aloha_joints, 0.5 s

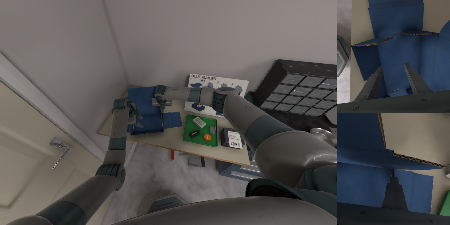R joints 66 18 -89 71 54 -69 66, 742 -95 80, 30 -3 -95, -9 -100 0, 0. L joints 28 -5 -10 83 11 -97 99, 673 72 72, 20 -24 -95, 97 -6 22, 59. Torso joints 923. Base. Head -12 50. Camera 130 -17 794, 63 -13 -77, -21 -98 0
[0.486, -0.090, -0.169, 1.451, 0.198, -1.686, 1.724, 0.46, 1.149, 0.306, -1.555, 1.234, 0.937, -1.197, 1.148, 0.00, 0.923, 0.000, 0.000, 0.000, -0.209, 0.873]

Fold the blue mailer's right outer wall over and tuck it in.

[0.446, 0.006, -0.244, 1.620, 0.071, -1.796, 1.737, 0.55, 1.139, 0.299, -1.559, 1.212, 0.939, -1.182, 1.137, 0.00, 0.923, 0.000, 0.000, 0.000, -0.209, 0.873]
